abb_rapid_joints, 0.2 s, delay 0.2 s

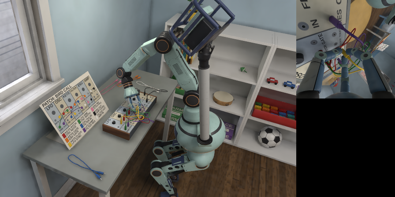R joints 10 17 113 31 76 -157, 308 67 845, -43 55 -71, -44 56 70, 12, tips 0 -19 148, 11 3 146, -12 3 147. Torso joints 122. Base. Camera 155 1247 1787, 6 -81 -58, -99 -12 7
MoveAbsJ [9.5,17.5,113.1,31.1,76.4,-156.6], vmax, fine, tool0;
g_MoveTo 11.9;
Set_thumb [0.0,-18.8,148.0];
Set_index [10.7,2.9,146.2];
Set_middle [-11.6,3.3,146.7];
Set_torso [121.6];
Set_base [0.0,0.0,0.0];

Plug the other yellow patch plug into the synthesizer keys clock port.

MoveAbsJ [9.6,18.8,113.1,31.2,75.3,-157.3], vmax, fine, tool0;
g_MoveTo 0.1;
Set_thumb [0.0,-16.6,147.3];
Set_index [-5.1,-1.0,137.5];
Set_middle [4.5,-0.8,138.6];
